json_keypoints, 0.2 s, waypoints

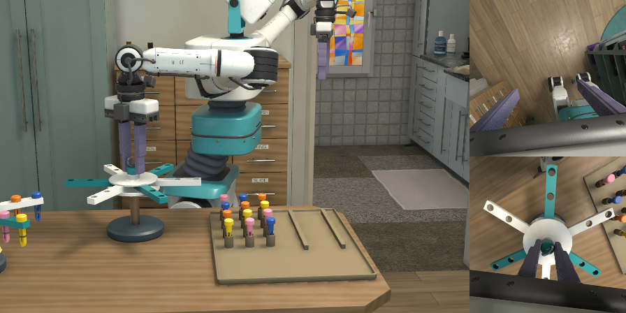R -65 -583 164, -1 0 -100, 93 -37 -1, 29. L 320 190 292, 0 0 -100, 0 -100 0, 128. Base. Camera 495 -2139 620, -19 95 -25, 98 20 0
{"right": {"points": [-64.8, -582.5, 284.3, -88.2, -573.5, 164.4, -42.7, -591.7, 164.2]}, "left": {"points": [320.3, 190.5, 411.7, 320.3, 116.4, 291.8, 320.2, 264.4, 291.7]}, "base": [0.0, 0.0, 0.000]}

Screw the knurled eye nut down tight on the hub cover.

{"right": {"points": [-65.8, -582.8, 283.3, -75.7, -578.3, 163.4, -57.2, -587.2, 163.3]}, "left": {"points": [320.2, 190.3, 411.8, 320.2, 116.2, 291.9, 320.1, 264.2, 291.8]}, "base": [-0.1, 0.0, 0.000]}
